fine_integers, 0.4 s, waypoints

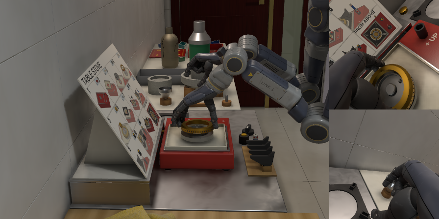R 524 -285 163, 48 -8 -87, 70 -57 44, 31, tips 15 15 124, 15 79 126, 6 44 74, -10 40 66, -21 39 60. L 509 32 110, 1 0 -100, -97 26 -1, 95, tips 18 9 124, 22 -102 126, 3 -99 125, -13 -112 118, -28 -109 98. Base. Camera 492 1286 605, 9 -94 -34, -100 -8 -3
52402,-28515,16255,24774,12585,5816,3091,1508,1516,12449,1484,7850,12568,587,4365,7417,-985,4043,6617,-2090,3875,5990,50932,3215,10951,-19080,24836,-171,9492,1820,934,12362,2212,-10173,12561,337,-9943,12537,-1253,-11220,11831,-2819,-10935,9819,0,0,0

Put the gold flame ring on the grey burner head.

52397,-28499,16267,24768,12585,5817,3125,1510,1539,12451,1478,7841,12569,582,4372,7420,-994,4041,6645,-2053,3873,5979,51061,3393,10560,-19243,25039,-702,7987,1632,-1088,12580,2195,-9929,12640,439,-8218,12492,-1258,-11218,11836,-2823,-10937,9816,0,-1,1
